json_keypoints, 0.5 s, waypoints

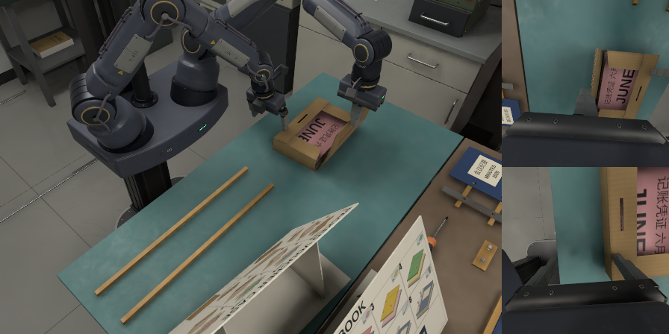R 337 206 62, 2 22 -98, 100 5 3, 109. L 593 254 174, 1 0 -100, -100 -6 -1, 0. Base. Camera 935 -561 902, -45 51 -74, 75 66 0
{"right": {"points": [334.0, 179.7, 179.1, 272.1, 202.3, 59.8, 401.3, 208.9, 64.3]}, "left": {"points": [592.3, 254.0, 293.5, 583.5, 253.6, 173.4, 603.4, 254.7, 173.6]}, "base": [0.0, 0.0, 0.000]}

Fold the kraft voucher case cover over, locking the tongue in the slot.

{"right": {"points": [336.6, 179.6, 173.6, 271.8, 201.5, 55.5, 401.6, 208.5, 57.2]}, "left": {"points": [513.1, 249.6, 277.7, 503.4, 249.1, 157.7, 523.4, 250.2, 157.7]}, "base": [0.0, -0.1, 0.000]}
